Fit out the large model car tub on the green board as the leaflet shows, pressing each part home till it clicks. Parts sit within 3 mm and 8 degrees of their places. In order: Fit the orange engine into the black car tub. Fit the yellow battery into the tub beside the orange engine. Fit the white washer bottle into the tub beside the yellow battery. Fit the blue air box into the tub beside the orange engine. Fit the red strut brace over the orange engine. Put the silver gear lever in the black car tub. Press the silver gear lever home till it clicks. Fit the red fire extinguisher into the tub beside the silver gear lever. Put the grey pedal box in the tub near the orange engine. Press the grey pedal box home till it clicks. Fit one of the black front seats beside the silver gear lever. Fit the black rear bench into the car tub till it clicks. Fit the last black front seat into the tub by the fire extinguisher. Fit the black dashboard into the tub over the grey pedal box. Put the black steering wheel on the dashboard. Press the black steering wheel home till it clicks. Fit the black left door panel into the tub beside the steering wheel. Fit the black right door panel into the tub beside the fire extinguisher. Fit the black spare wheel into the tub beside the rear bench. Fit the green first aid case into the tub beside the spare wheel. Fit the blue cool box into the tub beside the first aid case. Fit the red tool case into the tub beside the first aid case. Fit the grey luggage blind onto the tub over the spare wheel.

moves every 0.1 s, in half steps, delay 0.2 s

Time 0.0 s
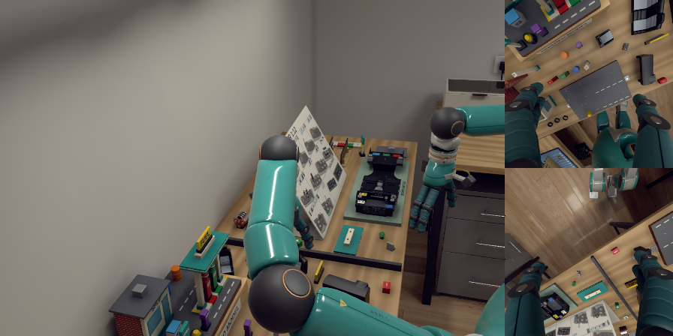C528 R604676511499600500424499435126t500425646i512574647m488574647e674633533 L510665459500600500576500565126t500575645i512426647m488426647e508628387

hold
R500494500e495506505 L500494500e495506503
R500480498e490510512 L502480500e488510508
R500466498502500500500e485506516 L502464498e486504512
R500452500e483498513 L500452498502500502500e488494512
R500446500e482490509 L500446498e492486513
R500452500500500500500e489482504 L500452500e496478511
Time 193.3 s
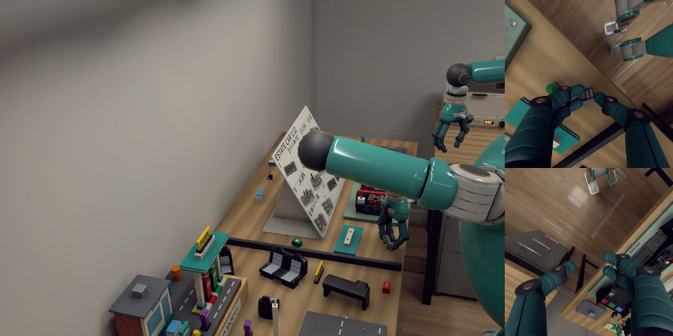C528 R653686627500600500406500465040t500471645i512528647m488528647e728630631 L590722548498600501539502408014t500516646i512486646m488484647e534631511

hold
Lt500496499
hold
hold
R500484500500502500500 L500486500e502484498
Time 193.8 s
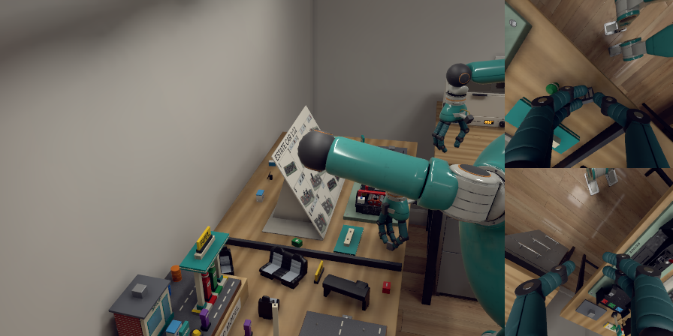C528 R653686627500600500406500465040t500471645i512528647m488528647e728630631 L590722548498600501539502408010t500514645i512490645m488484646e534631511

R500466500500504500500 L502470500e503472494
R500448500500506500500 L501450504e504462489
R500434500500508500500 L504434513502498502500e511452494
R500416500500510500500 L508422534503492509500
R500404502500512500500 L516422558504486513500
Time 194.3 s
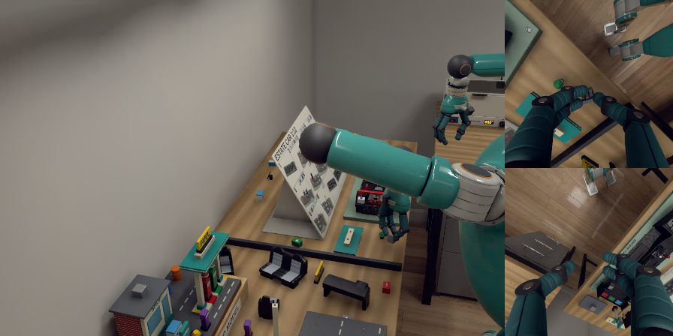C528 R653676627500600500405500469040t500471645i512528647m488528647e727627630 L590711549498600502539503408010t500514645i512490645m488484646e535623510

R500404502500512500500 L525442588507480518500
R500412500500512500500 L529464609508476522500
R500432500500510500500 L532482618512474523500e583480602
R500452502500506500500 L533490620514474523500
R500468500 L531494619516476523500
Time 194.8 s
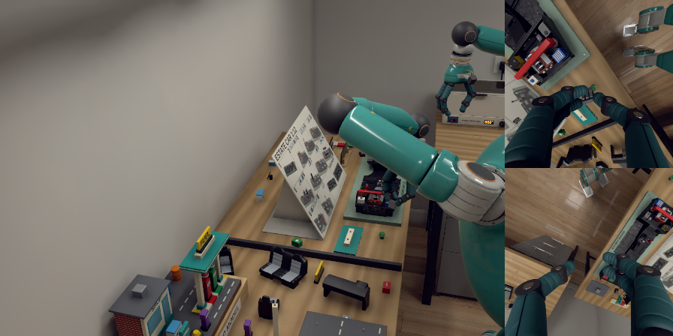C528 R653652627499600500402499479040t500471645i512528647m488528647e722622631 L597698574481598507554517418010t500514645i512490645m488484646e551613530

R500478500500502498500 L532498618516476523500
L529514609516478521500
L526532594515482517500
R500500500 L515550562512488510500
L507558530507494505500
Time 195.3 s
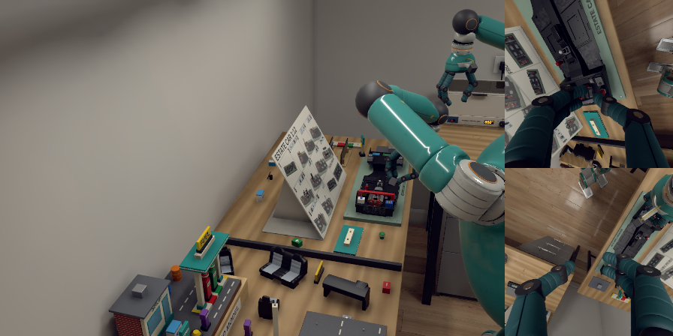C528 R653647627500600500402500481040t500471645i512528647m488528647e720621631 L605700604460591513565538435010t500514645i512490645m488484646e577618551

L500548510504500503500
L498530502
L498516500
L500510500
hold
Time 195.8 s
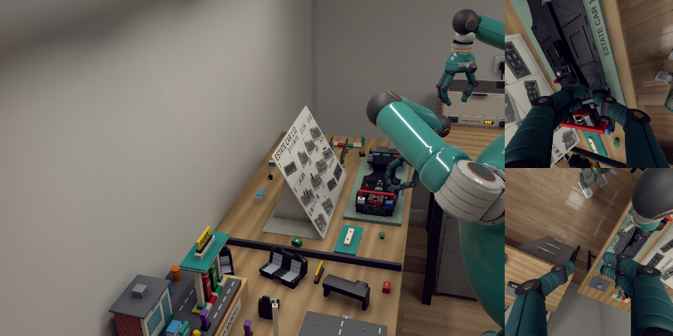C528 R653646627500600500402500481040t500471645i512528647m488528647e720621631 L606710608457589515566542437010t500514645i512490645m488484646e581625555

hold
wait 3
L496510497
L493518495
L492524497
L494524499500498500500e504508503
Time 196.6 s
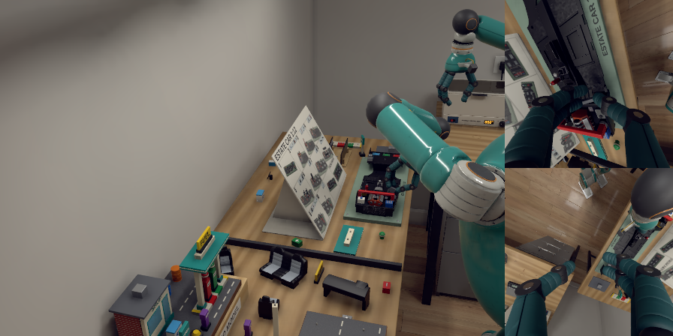C528 R653646627500600500402500481040t500471645i512528647m488528647e720621631 L605712607457589515565542437010t500514645i512490645m488484646e580627555

L498520500
L500510500
L500508498
L500504500
hold
